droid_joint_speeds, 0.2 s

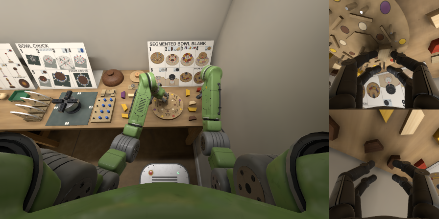R joints 2 -2 48 69 114 133 89, 551 -286 69, 14 -28 -95, 83 56 -4, 36, tips 18 -26 147, 18 26 146, -18 26 146, -18 -26 146. L joints -16 -2 43 73 152 112 38, 570 18 57, 31 -25 -92, 55 83 -4, 26, tips 18 21 146, 18 -21 146, -18 -13 144, -18 14 144. Torso joints 684. Base. Head 0 60. Camera 99 -1 714, 49 0 -87, 0 -100 0

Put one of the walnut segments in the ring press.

[-0.11, 0.61, -0.45, -0.42, -0.16, -0.19, 0.79, 0.71, 0.000, 0.000, 0.000, 0.000, 0.000, 0.000, 0.000, 0.000, 0.000, 0.000, 0.000, 0.000, 0.06, -0.04, 0.18, 0.06, -0.13, 0.30, -0.18, 0.80, 0.000, 0.000, 0.000, 0.000, 0.000, 0.000, 0.000, -0.013, 0.004, 0.000, 0.006, 0.006, 0.000, 0.000, 0.000, 0.00, 0.00, 0.00]
